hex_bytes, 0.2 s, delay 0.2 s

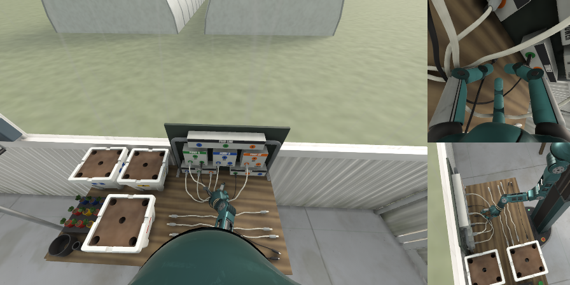R 52 869 397, 25 60 76, 92 -40 1, 25, tips 0 -21 152, 18 10 152, -18 10 153. Base. Camera 1694, 0 74 67, 100 0 0

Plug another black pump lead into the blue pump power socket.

8007FF8E2800800800D47800800800800800800800800800800800800
